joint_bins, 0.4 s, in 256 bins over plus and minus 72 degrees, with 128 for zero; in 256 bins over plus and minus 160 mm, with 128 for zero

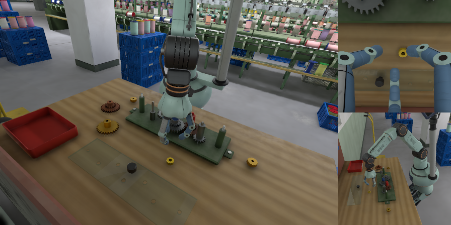R joints -28 28 88 -6 56 -30, 468 250 83, 0 0 -100, 49 87 0, 45, tips 0 -30 146, 26 15 146, -26 15 147. Torso joints 227. Base. Camera 841 449 446, -72 -42 -55, -54 84 8

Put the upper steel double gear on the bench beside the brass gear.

130 105 152 128 127 126 81 128 128 128 127 128 129 128 128 128 128 128 128 128
